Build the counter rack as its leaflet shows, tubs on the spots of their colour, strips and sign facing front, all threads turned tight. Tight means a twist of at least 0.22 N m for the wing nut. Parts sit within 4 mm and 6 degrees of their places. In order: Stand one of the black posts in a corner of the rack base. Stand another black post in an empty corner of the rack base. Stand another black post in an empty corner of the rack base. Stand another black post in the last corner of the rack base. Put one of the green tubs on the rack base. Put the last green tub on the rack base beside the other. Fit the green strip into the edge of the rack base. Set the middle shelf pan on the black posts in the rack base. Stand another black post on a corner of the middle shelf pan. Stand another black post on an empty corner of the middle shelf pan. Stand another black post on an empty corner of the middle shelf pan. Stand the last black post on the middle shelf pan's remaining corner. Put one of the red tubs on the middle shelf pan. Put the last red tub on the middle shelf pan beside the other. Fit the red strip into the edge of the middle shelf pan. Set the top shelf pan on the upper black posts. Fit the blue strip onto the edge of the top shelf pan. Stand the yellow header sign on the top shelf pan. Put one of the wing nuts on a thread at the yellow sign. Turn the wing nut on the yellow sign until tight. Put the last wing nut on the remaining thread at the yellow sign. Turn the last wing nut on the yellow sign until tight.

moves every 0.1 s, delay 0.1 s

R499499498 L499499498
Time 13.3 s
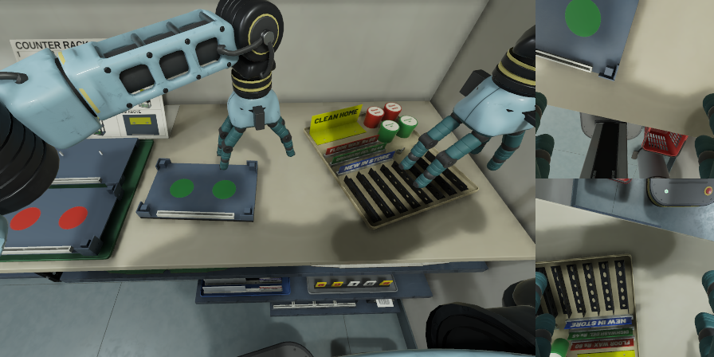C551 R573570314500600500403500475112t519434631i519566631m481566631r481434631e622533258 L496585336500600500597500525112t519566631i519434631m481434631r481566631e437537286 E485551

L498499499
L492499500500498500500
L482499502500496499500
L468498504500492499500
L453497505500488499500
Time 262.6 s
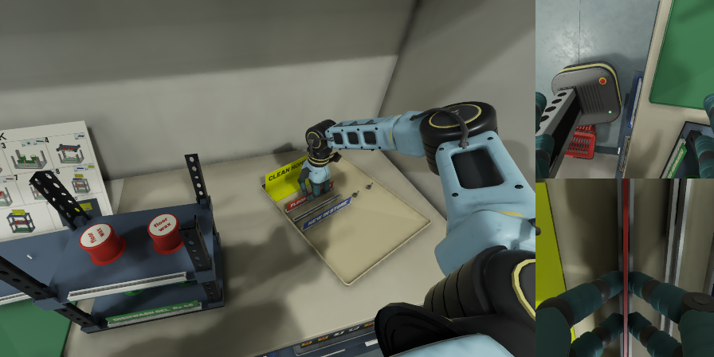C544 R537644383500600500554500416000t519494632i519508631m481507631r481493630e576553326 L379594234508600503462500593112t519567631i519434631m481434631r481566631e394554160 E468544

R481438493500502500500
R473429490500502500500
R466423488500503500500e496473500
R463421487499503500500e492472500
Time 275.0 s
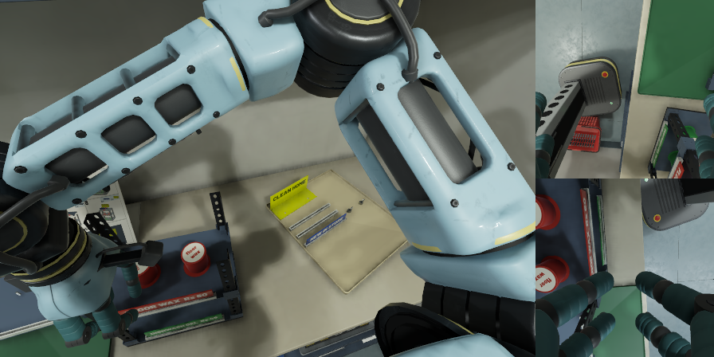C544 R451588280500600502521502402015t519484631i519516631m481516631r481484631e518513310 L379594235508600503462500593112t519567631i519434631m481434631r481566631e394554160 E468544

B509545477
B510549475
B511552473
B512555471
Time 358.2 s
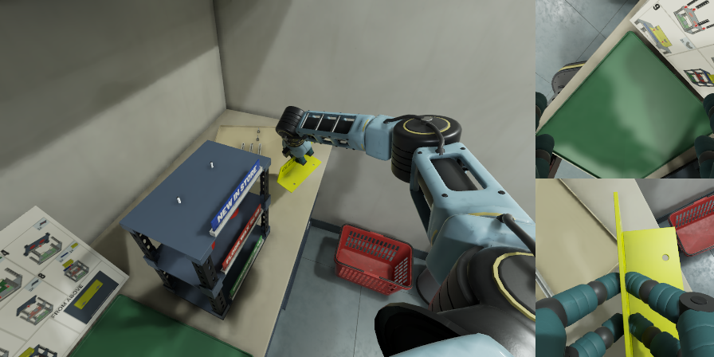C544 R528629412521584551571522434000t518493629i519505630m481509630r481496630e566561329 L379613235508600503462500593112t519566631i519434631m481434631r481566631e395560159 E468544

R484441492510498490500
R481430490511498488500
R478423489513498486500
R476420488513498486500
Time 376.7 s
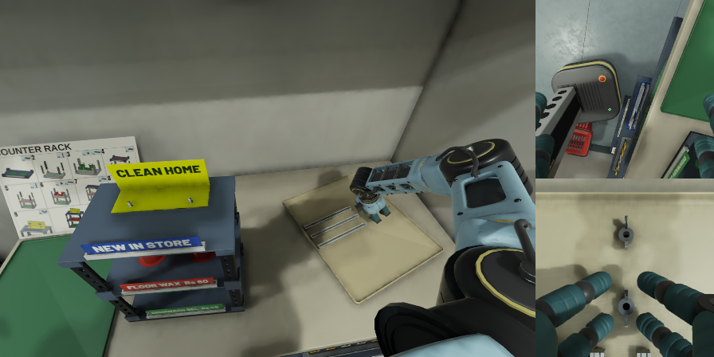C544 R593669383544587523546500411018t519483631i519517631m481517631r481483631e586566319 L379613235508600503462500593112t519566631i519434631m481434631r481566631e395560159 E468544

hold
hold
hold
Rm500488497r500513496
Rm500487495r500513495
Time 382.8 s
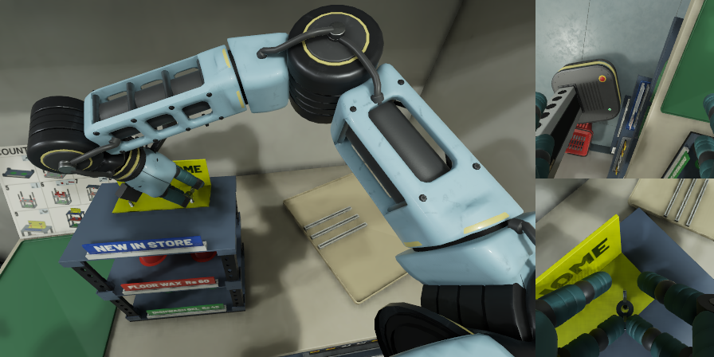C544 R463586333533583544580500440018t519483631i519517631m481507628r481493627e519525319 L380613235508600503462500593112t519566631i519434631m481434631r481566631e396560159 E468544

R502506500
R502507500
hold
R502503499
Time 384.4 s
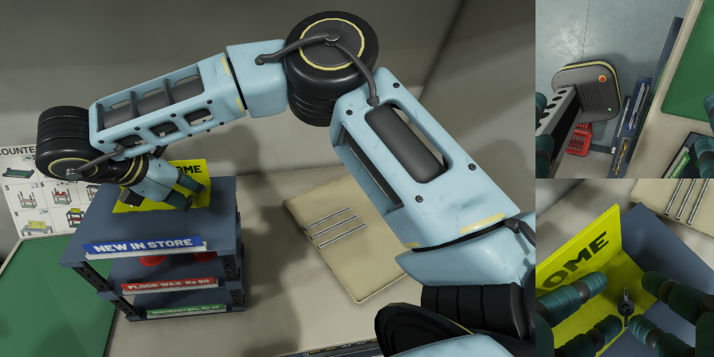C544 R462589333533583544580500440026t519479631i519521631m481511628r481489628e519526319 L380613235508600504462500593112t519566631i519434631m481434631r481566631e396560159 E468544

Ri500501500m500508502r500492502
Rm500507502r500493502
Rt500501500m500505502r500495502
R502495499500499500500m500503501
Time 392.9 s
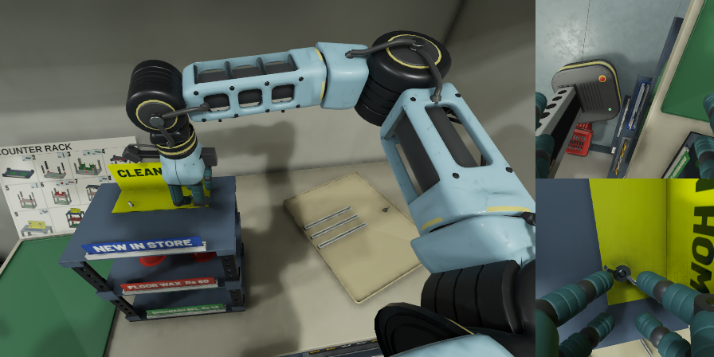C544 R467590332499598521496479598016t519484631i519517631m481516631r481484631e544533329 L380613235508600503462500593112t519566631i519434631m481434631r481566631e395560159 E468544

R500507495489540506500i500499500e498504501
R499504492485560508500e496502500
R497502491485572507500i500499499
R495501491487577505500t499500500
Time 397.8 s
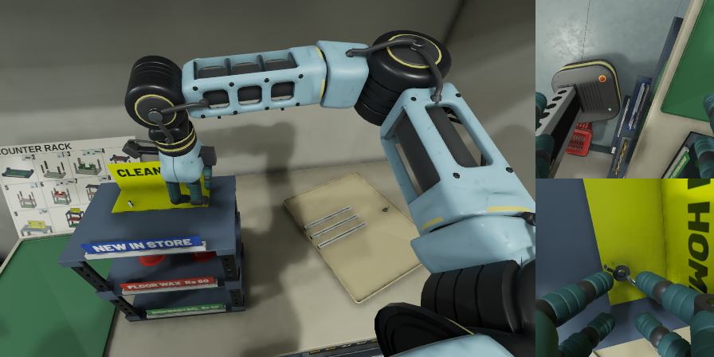C544 R467589332499598519500481598015t519484631i519516631m481516631r481484631e544533329 L379613235508600504462500593112t519566631i519434631m481434631r481566631e395560159 E468544

R500507495489540506500
R499504493485560507500
R497502491486572507500e493502500
R495501491487577505500e491500499
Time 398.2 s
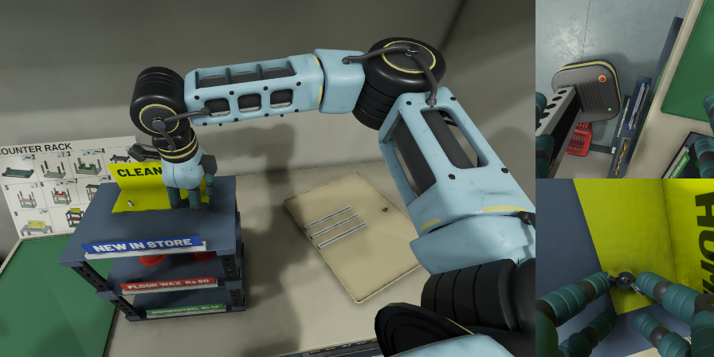C544 R467592331499599514524487596016t519484631i519516631m481516631r481484631e544535330 L380613235508600503462500593112t519566631i519434631m481434631r481566631e395560159 E468544

R492500492490579503500e490497498
R490499494493579502500e488496497
R489499496496580501500e487493496
R489500498499580501500e487493496
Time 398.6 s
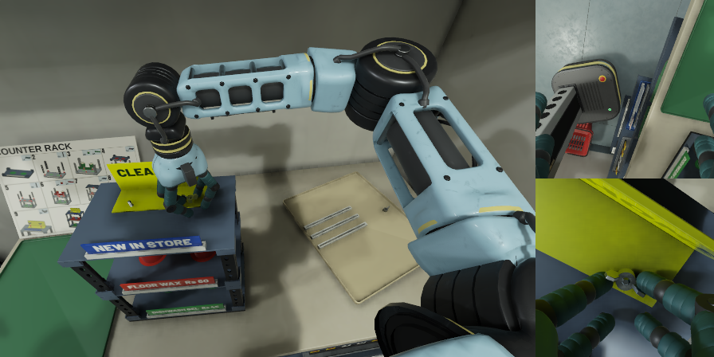C544 R464592328500600501592499540017t519484631i519517631m481516631r481484631e540534329 L379613235508600503462500593112t519566631i519434631m481434631r481566631e395560159 E468544

R489500501501580501500i500499500e488491495
R490500503504580502500
R491500505507580504500
R492499506509580505500i500498500
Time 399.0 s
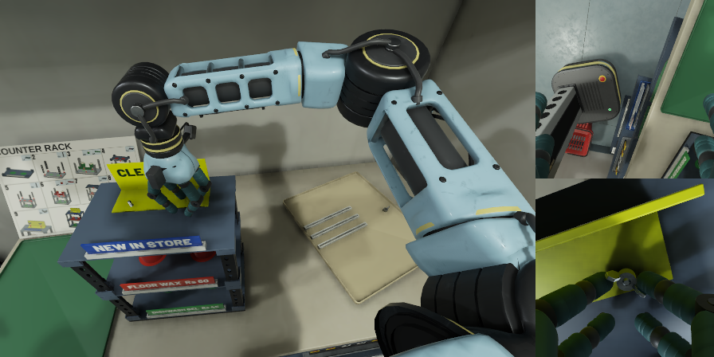C544 R461592329500600501595500468017t519484631i519517631m481516631r481484631e537532328 L380613235508600503462500593112t519566631i519434631m481434631r481566631e395560159 E468544

R494498508511579508500t500500501
R496498509513577511500
R498497507516567513500
R500497505517552512500i500497499
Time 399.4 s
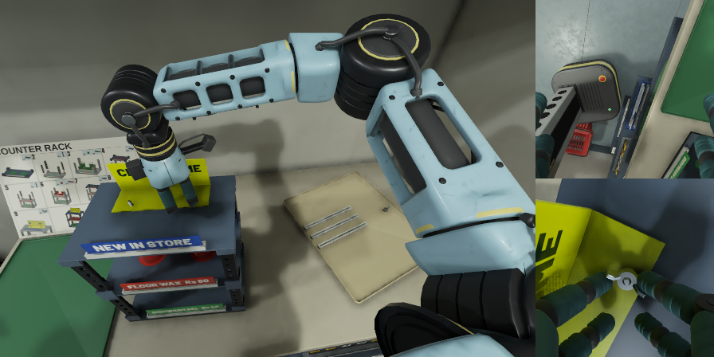C544 R458592331499599513540512409017t518483632i519517632m481516631r481484631e535527326 L380613235508600503462500593112t519566631i519434631m481434631r481566631e395560159 E468544

R501496502508524506500t500501499
R502496499497495499500
R502494496488466492500
R504492494485445489500e502512506
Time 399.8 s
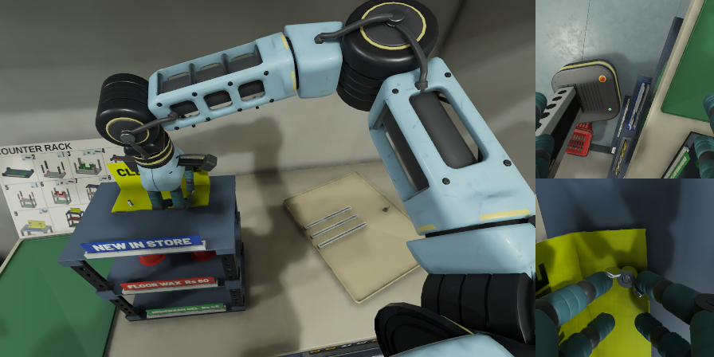C544 R458591333498597525502525403016t518484631i519516631m481516631r481484631e535524324 L380613235508600504462500593112t519566631i519434631m481434631r481566631e395560160 E468544

R506491492486431489500e504511506
R508490491487423491500i500501500e505511506
R510492491489419494500e507512506
R512494493491417496500
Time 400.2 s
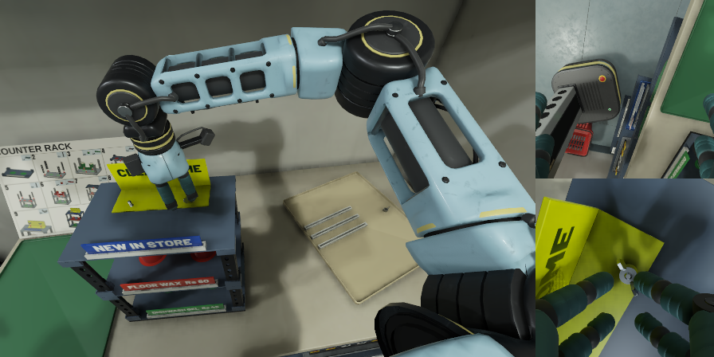C544 R459589330499600509561507421014t518484631i519515631m481516631r481484631e536528326 L380613235508600503463500593112t519566631i519434631m481434631r481566631e395560159 E468544

R514497495494417498500
R514498498498417499500
R515499500500417499500
R515499502503417499500
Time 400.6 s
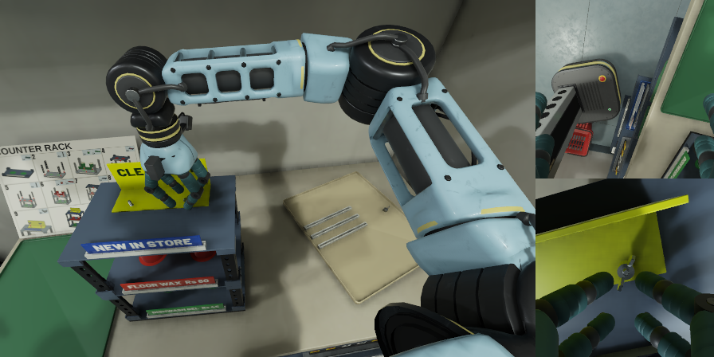C544 R462587328500600500600500496015t518484631i519516631m481516631r481484631e539531328 L380613235508600504462500593112t519566631i519434631m481434631r481566631e395560159 E468544

R513499504506417498500e511504503
R512500506509417497500e510502502
R510499508512418495500e508499501
R508501509514422493500e506499500
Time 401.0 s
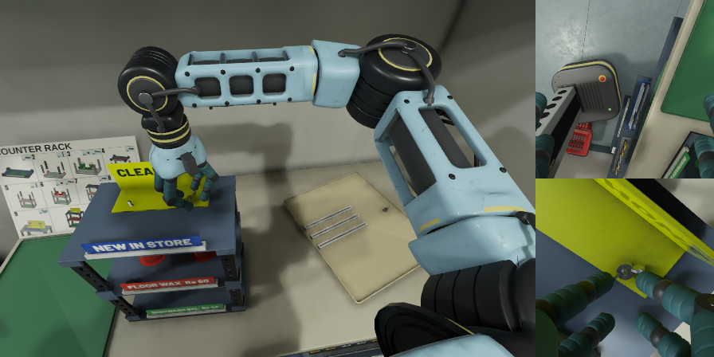C544 R466587329500600505568496574015t518484631i519516631m481516631r481484631e542533329 L380613235508600504463500593112t519566631i519434631m481434631r481566631e395560159 E468544

R505506508515434492500
R504513506514452493500
R502514502506481497500
R501512498496511502500
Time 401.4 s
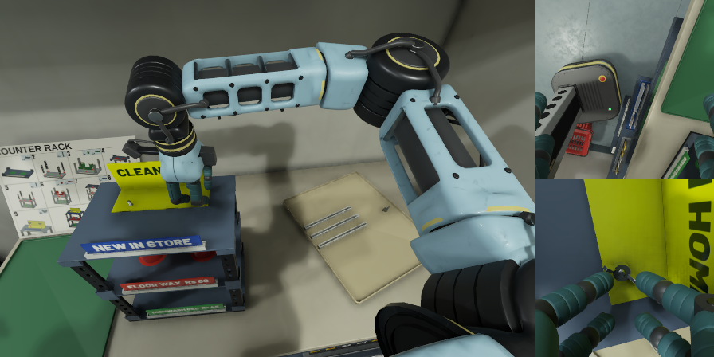C544 R467588332499598520500480598015t518484631i519516631m481516631r481484631e544533329 L379613235508600504462500593112t519566631i519434631m481434631r481566631e395560159 E468544

R500507495489540506500
R499504492485560507500
R497502491485572507500
R494501491487577505500e491500499
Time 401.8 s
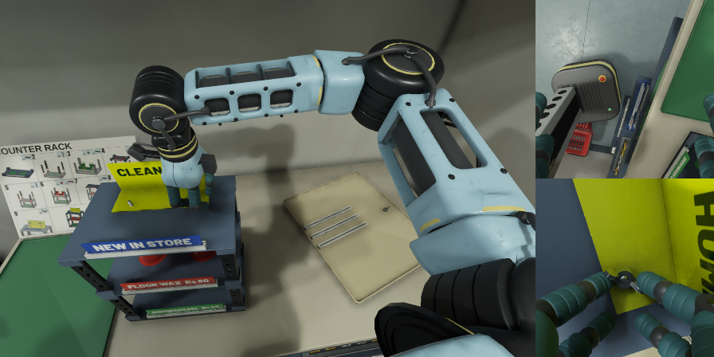C544 R467591331499599514524487596016t518484631i519516631m481516631r481484631e544535330 L380613235508600504462500593112t519566631i519434631m481434631r481566631e395560159 E468544

R492500492490579504500
R491500494493579502500
R490500496496579501500t500499500
R489500498498580500500i500499500
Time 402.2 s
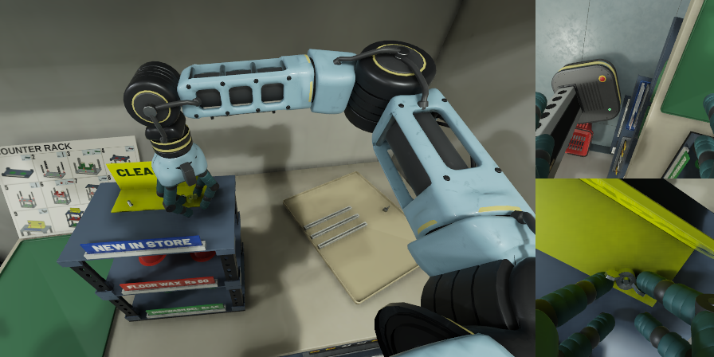C544 R464592329500600501587499549016t518484631i519517631m481516631r481484631e541535329 L379613235508600503463500593112t519566631i519434631m481434631r481566631e395560159 E468544

R489500501501580501500
R489500502504580502500t501500500e488487494
R491500505507580504500i500498500
R492499506509580505500
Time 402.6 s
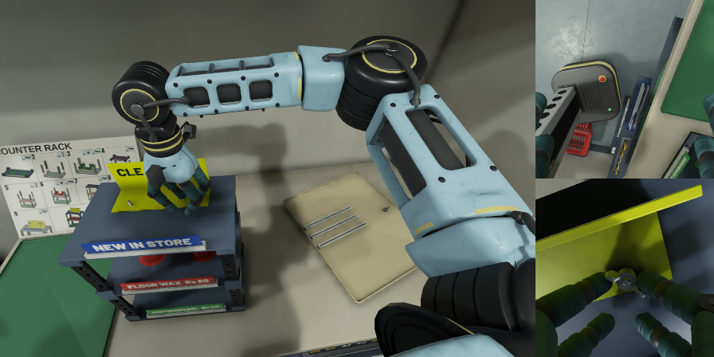C544 R460592329500600502591501458017t519483631i519517631m481516631r481484631e537532328 L380613235508600503462500593112t519566631i519434631m481434631r481566631e395560159 E468544

R494499508511579508500
R496498508513577511500t500501500
R499497507516567513500
R500496505517552512500
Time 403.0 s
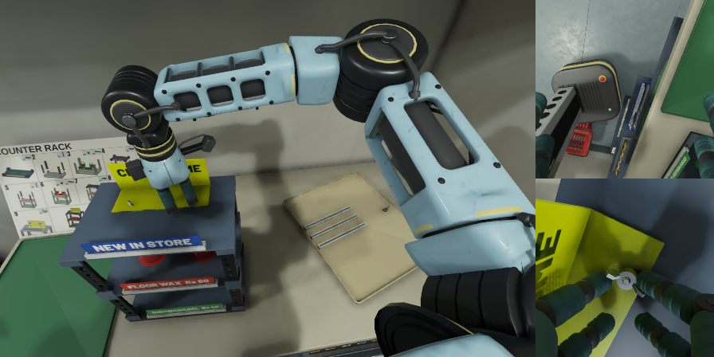C544 R458592331499599513540512409017t519483631i519517631m481516631r481484631e535529326 L380613235508600503462500593112t519566631i519434631m481434631r481566631e395560159 E468544

R501496502508524506500
R501496500497499499500
R501497499492488497500i500498499
Rt500501500
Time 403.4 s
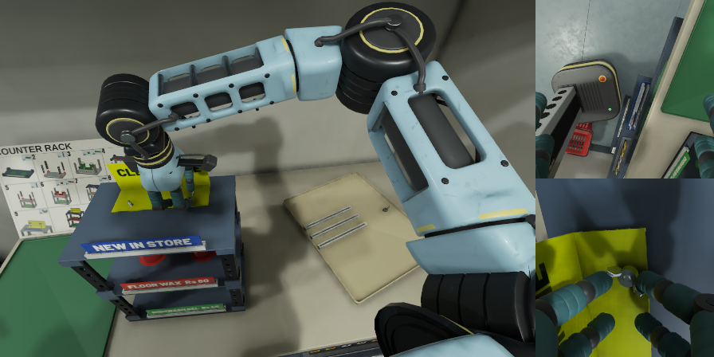C544 R458591333498597525502525403017t519483631i519517632m481516631r481484631e535525325 L380613235508600504462500593112t519566631i519434631m481434631r481566631e395560159 E468544

R502499499497494499500
Ri500498499
hold
hold
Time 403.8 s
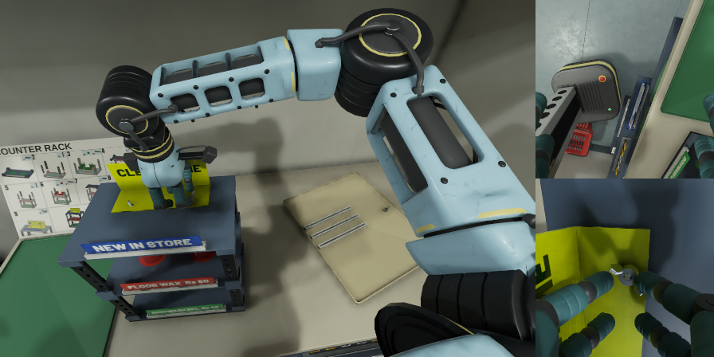C544 R458591332498598519511519402015t519484631i519516631m481516631r481484631e535527325 L380613235508600503462500593112t519566631i519434631m481434631r481566631e395560159 E468544

R502497497496478496500
R503494495491456493500i500499500
R505492493488435491500
R508491491488424492500i500501501e504510505
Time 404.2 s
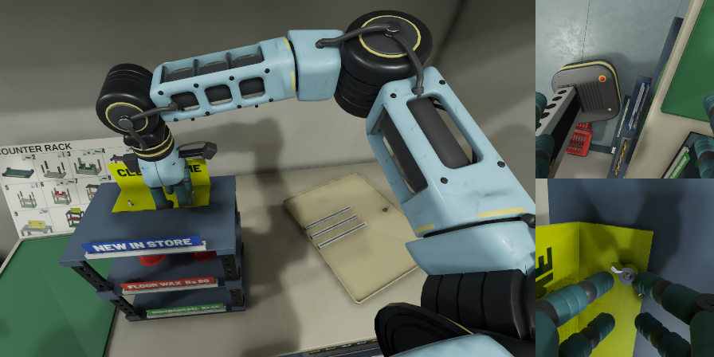C544 R458590332498599516527516405014t519484631i519515630m481516631r481484631e535528326 L380613235508600504462500593112t519566631i519434631m481434631r481566631e395560159 E468544

R510492492490419494500
R513494493492417496500
R514496495495417497500
R515498497497417499500
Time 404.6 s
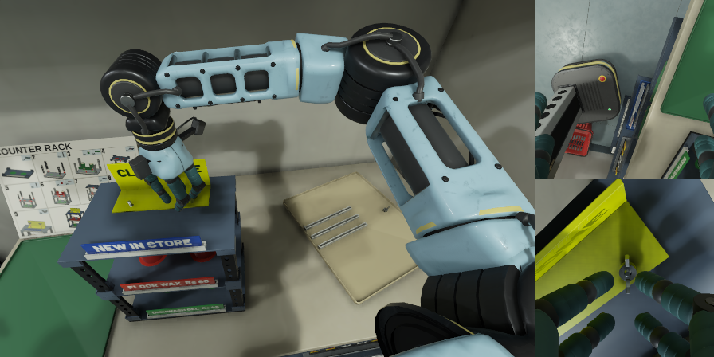C544 R460588329500600503589502454015t519484631i519516631m481516631r481484631e537531327 L380613235508600504462500593112t519566631i519434631m481434631r481566631e395560159 E468544

R515499500500417499500
R514500502503417499500e511506503
R513500505506417498500e510503502
R512500506509417497500e510500501
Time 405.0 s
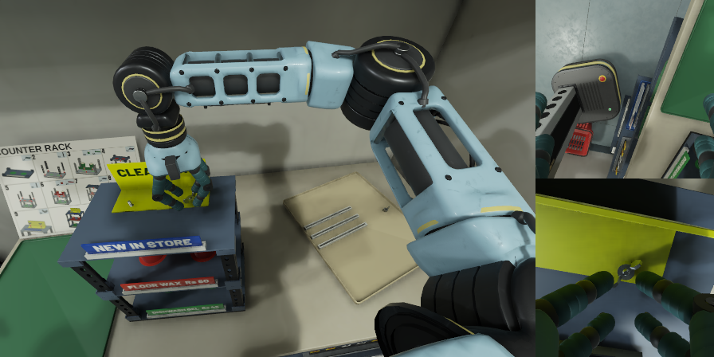C544 R464587328500600501592499538015t519484631i519516631m481516631r481484631e541534329 L380613235508600503462500593112t519566631i519434631m481434631r481566631e395560159 E468544

R510499508512418495500
R508500509514422493500
R506506508515434492500
R504513505514452493500
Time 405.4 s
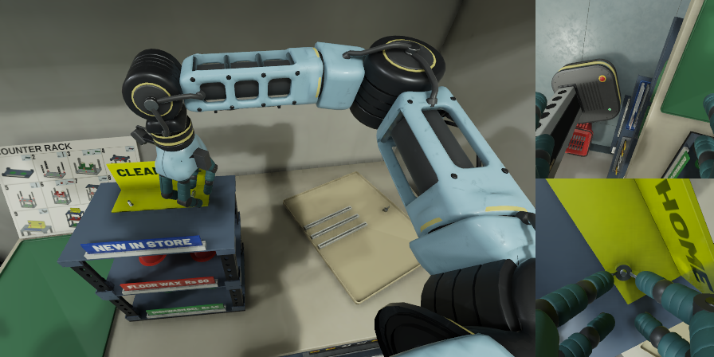C544 R467587331499599512531489594015t519484631i519516631m481516631r481484631e544534329 L380613235508600504462500593112t519566631i519434631m481434631r481566631e395560159 E468544

R502514501506482497500
R501511498496511502500
R500506495489540506500
R499504492485560507500
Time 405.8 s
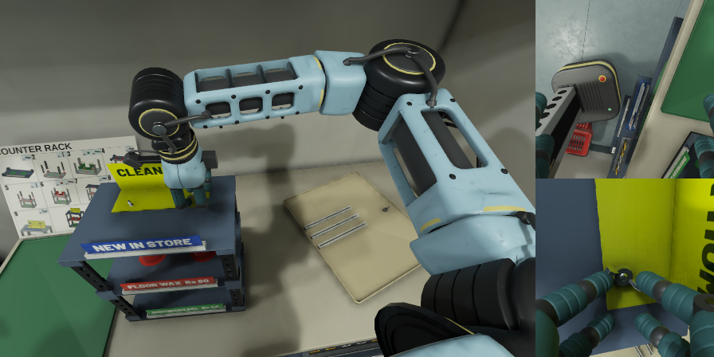C544 R467591332499598521497479598016t519484631i519516632m481516631r481484631e544535330 L380613235508600504462500593112t519566631i519434631m481434631r481566631e395560159 E468544

R497502491486572506500t500499500i500500499e493502500
R494502491487577505500e491500499
R492500493490579503500e489497498
R490500494493579502500i500499500e489495497
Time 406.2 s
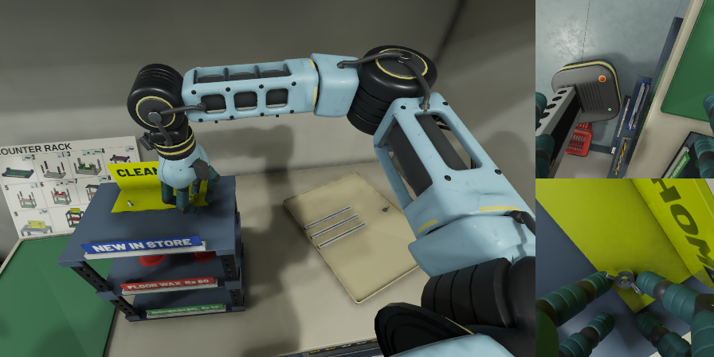C544 R466592330500600506560495580017t519484631i519517631m481516631r481484631e542537330 L379613235508600503462500593112t519566631i519434631m481434631r481566631e395560159 E468544

R489499496496579501500e487495497
R489500498499580501500e487493496
R489500501502580501500
R490500503504580502500t500501499
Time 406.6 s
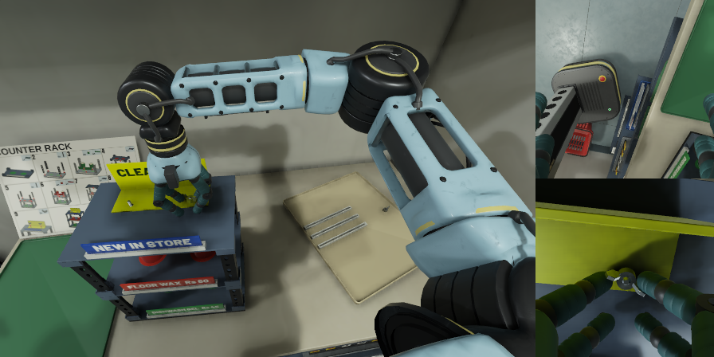C544 R462592328501600500600499499017t519483631i519517631m481516631r481484631e538534329 L379613235508600504462500593112t519566631i519434631m481434631r481566631e395560159 E468544

R491499505507580504500
R492499506509579506500i500498499
R494498508511579508500
R496498508513577511500i500497499
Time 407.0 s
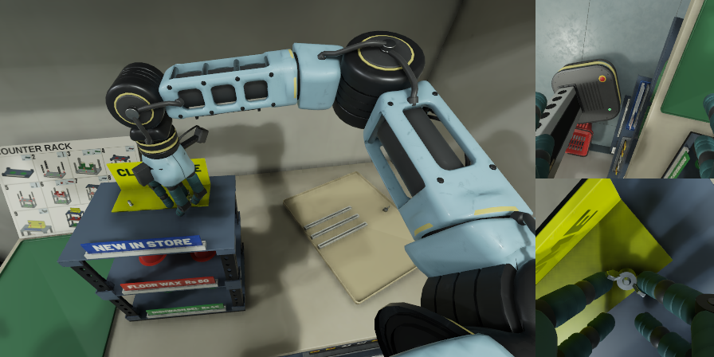C544 R459592330499600508566506425017t519484631i519517631m481516631r481484631e536531327 L380613235508600503462500593112t519566631i519434631m481434631r481566631e395560159 E468544

R499497507516567513500
R500497505517552512500t500501500
R501496502508524506500
R501496499496495499500t500501501i500497500e499500500
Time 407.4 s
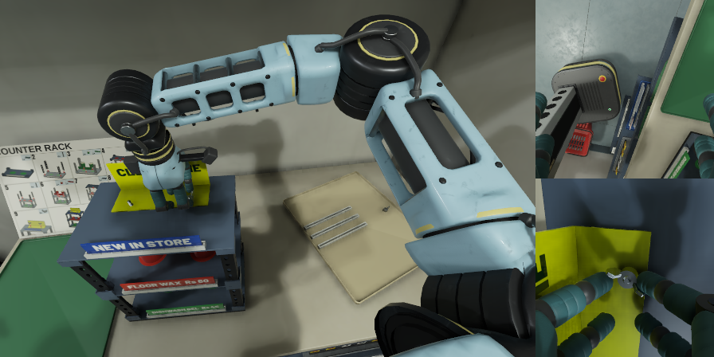C544 R458591332498597523508523403017t519484631i519517631m481516631r481484631e535528326 L380613235508600503462500593112t519566631i519434631m481434631r481566631e395560159 E468544

R502494496488466492500e501506503
R504493494485445489500e501509504
R506491492486431489500t500499500
R508491491487423491500i500500499
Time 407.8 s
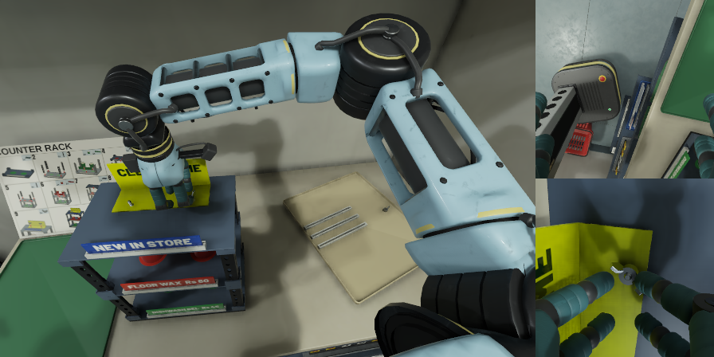C544 R458590332499599516526516405014t518485632i519515631m481516631r481484631e535528326 L380613235508600503462500593112t519566631i519434631m481434631r481566631e395560159 E468544

R510492491489419494500i500501500
R512494493491418496500i500502500
R514497495494417498500
R515498498498417499500e511509505
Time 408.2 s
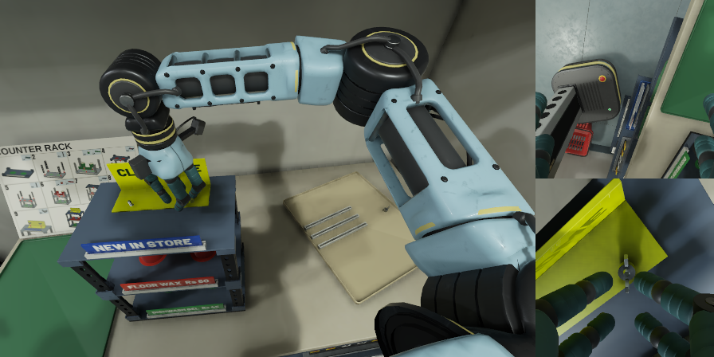C544 R460588329500600503589501454015t518484631i519515631m481516631r481484631e537532328 L380613235508600504462500593112t519566631i519434631m481434631r481566631e396560159 E468544

R515499500500417500500e512506504
R515500502503417499500
R514500504506417498500
R512500506509417497500
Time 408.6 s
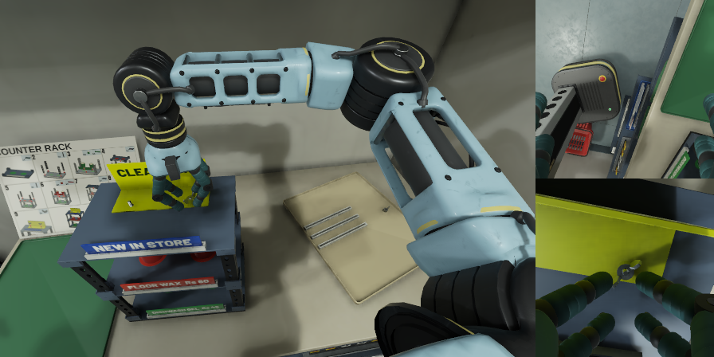C544 R464588328500600501592499538016t518484631i519516631m481516631r481484631e541535329 L380613235508600503463500593112t519566631i519434631m481434631r481566631e395560159 E468544

R510499508512418495500
R508500509514422493500
R505506508515434492500e504499500
R503512506514452493500
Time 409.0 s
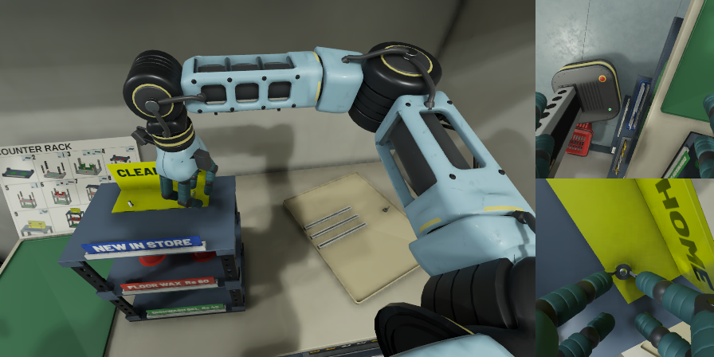C544 R467588331499599512531489594016t518484631i519516631m481516631r481484631e544536330 L380613235508600503462500593112t519566631i519434631m481434631r481566631e395560159 E468544

R502514502506482497500
R501511498496511502500
R500507494489540506500
R499504492485560507500
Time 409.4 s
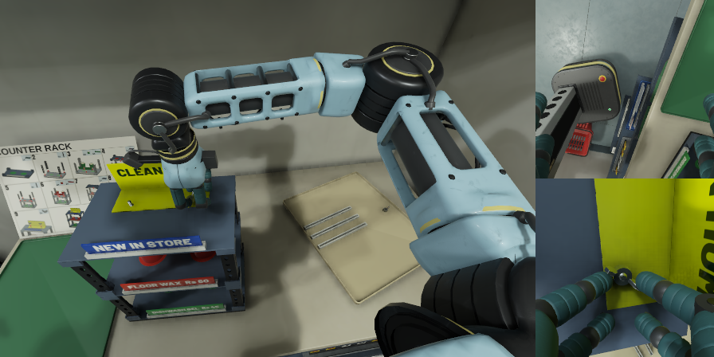C544 R467591333499598521497479598016t518484631i519516631m481516631r481484631e544536330 L380613235508600504462500593112t519566631i519434631m481434631r481566631e395560159 E468544

R497502491486571506500
R495500491487577505500e491500499
R492500492490579504500t500501499e490497498
R491500494493580502500i500499500
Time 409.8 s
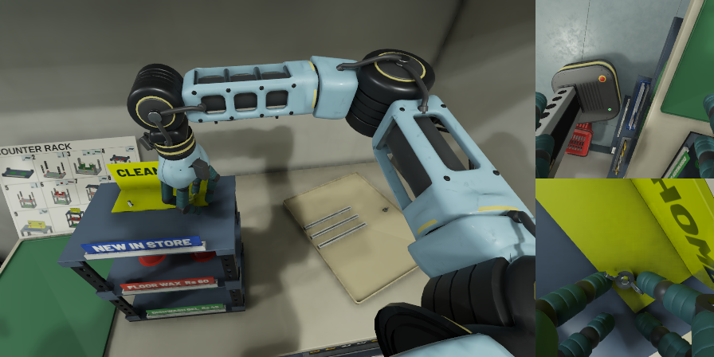C544 R466592330500600506560495580017t518483631i519517631m481516631r481484631e542538330 L380613235508600503462500593112t519566631i519434631m481434631r481566631e395560159 E468544

R489500496496579501500
R489499498499579501500
R489500501502579501500i500498500
R490499503504580502500
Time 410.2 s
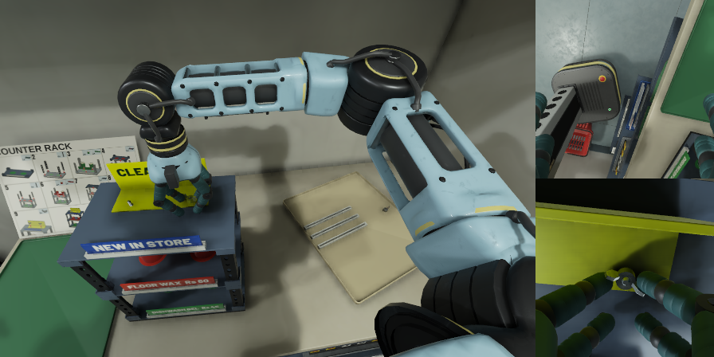C544 R462592328501600500600499510017t518484631i519517631m481516631r481484631e539536329 L380613235508600504462500593112t519566631i519434631m481434631r481566631e395560159 E468544

R491500505506580504500t501501500e490488495
R492499506509580506500
R494498508511580508500t501501501
R496498508513577511500
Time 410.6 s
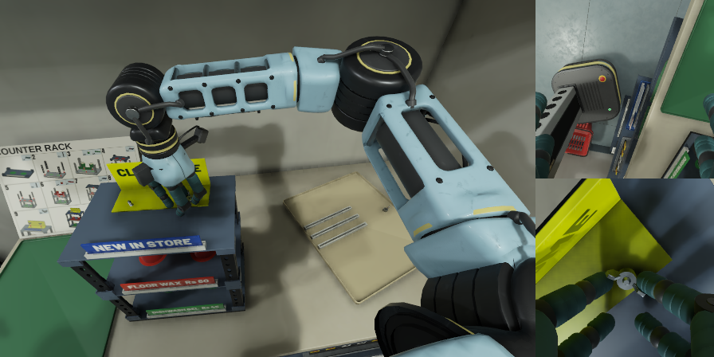C544 R459592330499600506574504432017t519484631i519517631m481516631r481484631e536533328 L380613235508600503462500593112t519566631i519434631m481434631r481566631e395560159 E468544

R499497508516567513500
R500496506517552512500i500497499
R501496502508524506500t500501499
R501496500497499499500
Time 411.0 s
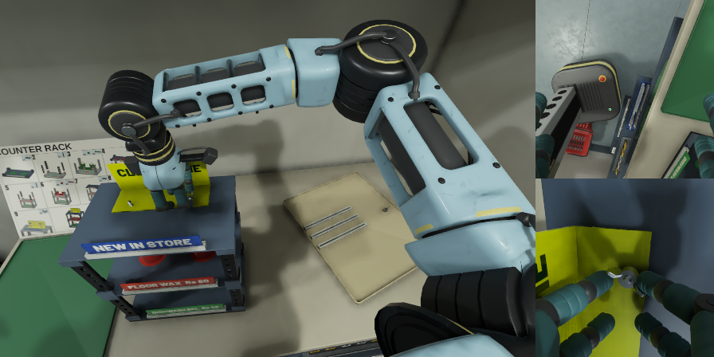C544 R458592333498597522508522403017t519484632i519517631m481516631r481484631e535529326 L380613235508600503462500593112t519566631i519434631m481434631r481566631e395560159 E468544

R501497499492488497500t499500499
hold
R502499499497494499500
hold
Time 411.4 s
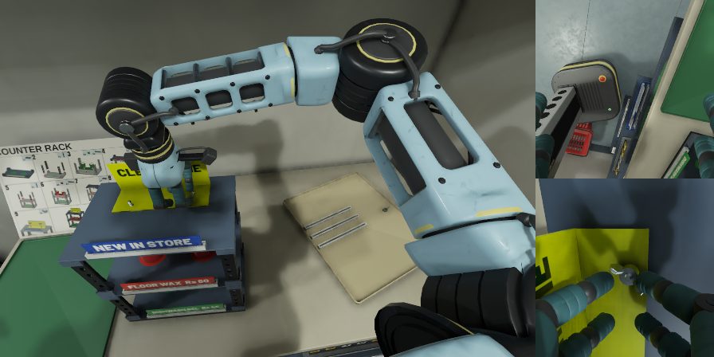C544 R458591333498598520509520402016t518484631i519516631m481516631r481484631e535529326 L380613235508600503462500593112t519566631i519434631m481434631r481566631e395560159 E468544

hold
hold
R502497497496478496500
R503495494492455493500
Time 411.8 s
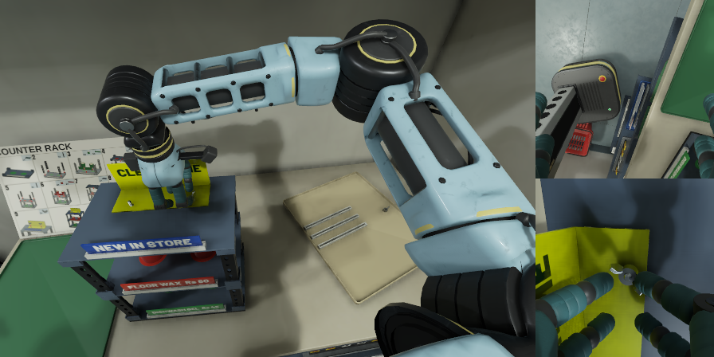C544 R458591332498598519512519402015t518484631i519515631m481516631r481484631e535529327 L380613235508600504462500593112t519566631i519434631m481434631r481566631e395560159 E468544

R505492492489435491500
R508492491488424492500i500501500e504509504
R511493492489420494500
R513495493491418496500
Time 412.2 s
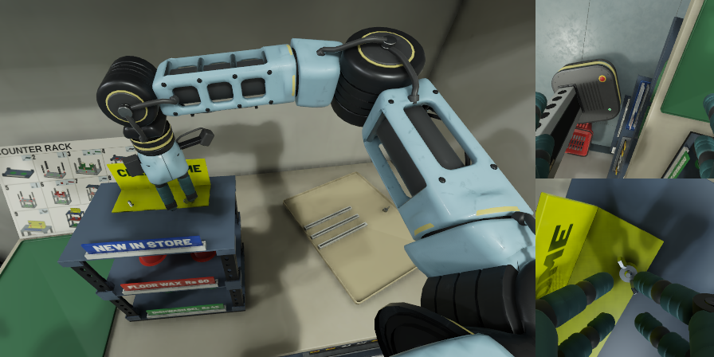C544 R458589330499600509561507421014t518484631i519514631m481516631r481484631e536532327 L380613235508600503462500593112t519566631i519434631m481434631r481566631e396560159 E468544

R514497495495417497500
R515498498498417499500i500501500
R515499500501417499500
R514499502503417499500e511505503
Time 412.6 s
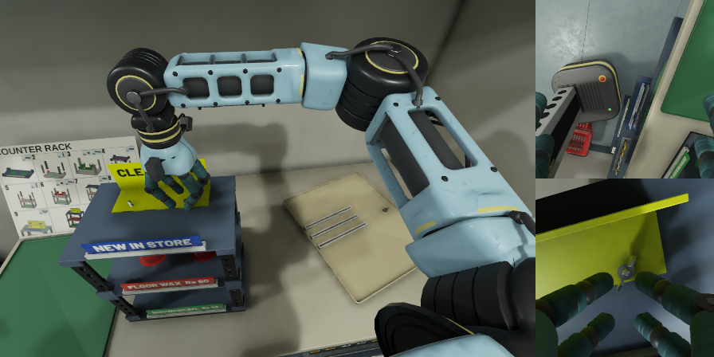C544 R462588328500600500600500495015t518484631i519516631m481516631r481484631e539535329 L380613235508600504462500593112t519566631i519434631m481434631r481566631e395560159 E468544

R513500504506417498500e510503502
R512499507509417497500e509500501
R510499508512418494500
R508500509514422493500
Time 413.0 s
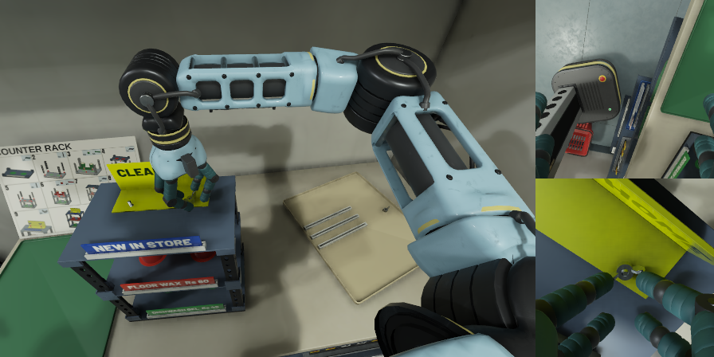C544 R465588329500600505568496574016t518484631i519516631m481516631r481484631e542536330 L380613235508600503462500593112t519566631i519434631m481434631r481566631e395560159 E468544

R506506508515434492500
R504512505514452493500
R503513501506481497500
R501511498496511501500
